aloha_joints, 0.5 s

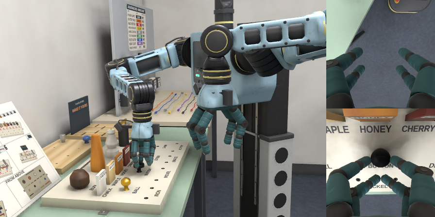R joints 76 19 -97 109 -106 84 36, 351 3 864, 0 0 -100, -57 -82 0, 31, tips 18 -24 131, 19 24 131, -19 8 127, -19 -8 127. L joints 49 109 -44 137 -77 85 -147, 303 362 1013, 0 0 -100, -100 0 0, 60, tips 18 38 131, 19 -38 131, -19 -38 131, -19 38 131. Torso joints 704. Base. Camera 688 984 1238, -38 -91 -19, -92 39 -4
[0.852, 1.899, -0.771, 2.391, -1.344, 1.488, -2.566, 0.54, 0.018, 0.038, 0.131, 0.019, -0.038, 0.131, -0.019, -0.038, 0.131, -0.019, 0.038, 0.131, 1.329, 0.337, -1.685, 1.905, -1.853, 1.465, 0.636, 0.28, 0.018, -0.024, 0.131, 0.019, 0.024, 0.131, -0.019, 0.008, 0.127, -0.019, -0.008, 0.127, 0.704, 0.000, 0.000, 0.000]

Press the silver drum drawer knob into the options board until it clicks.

[0.852, 1.898, -0.770, 2.391, -1.344, 1.488, -2.565, 0.54, 0.018, 0.038, 0.131, 0.019, -0.039, 0.131, -0.019, -0.038, 0.131, -0.019, 0.038, 0.131, 1.358, 0.352, -1.655, 1.936, -1.816, 1.498, 0.640, 0.39, 0.018, -0.029, 0.131, 0.019, 0.030, 0.131, -0.019, 0.029, 0.131, -0.019, -0.029, 0.131, 0.704, 0.000, 0.000, 0.000]
